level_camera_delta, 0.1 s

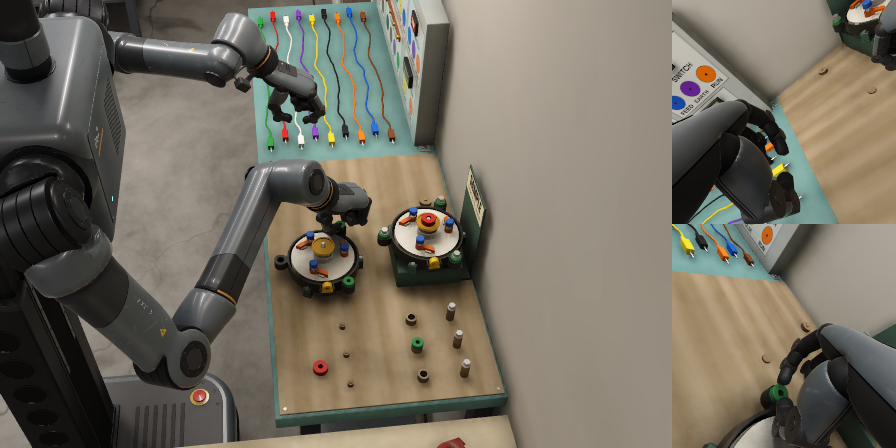R 23 1106 1008, 1 100 1, 80 -1 60, 5, tips 14 29 109, 25 57 110, 6 45 65, -13 42 58. L -69 1030 1221, 0 100 0, -99 0 -11, 9, tips 17 -28 108, 25 -64 109, 6 -44 75, -13 -40 66. Base. Camera 1148, 1 74 67, 100 -1 0

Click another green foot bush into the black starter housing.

R500516500499500501495t509532479i498473477m500500500r500500500 L502501501500500500499t500500500i500500500m500500500r500500500 B500500500
